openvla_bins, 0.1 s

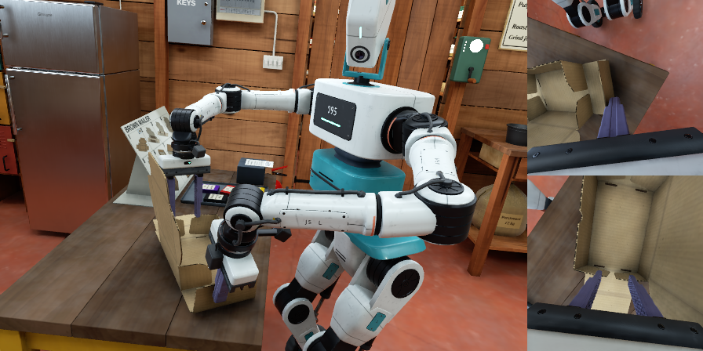R -218 106 1016, -5 96 27, -88 8 -46, 59. L -89 245 750, -23 75 62, 38 66 -65, 0. Base. Camera 541, 8 -94 -34

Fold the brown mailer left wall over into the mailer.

128 128 128 128 128 128 122 127 133 131 128 128 129 0 128 128 128
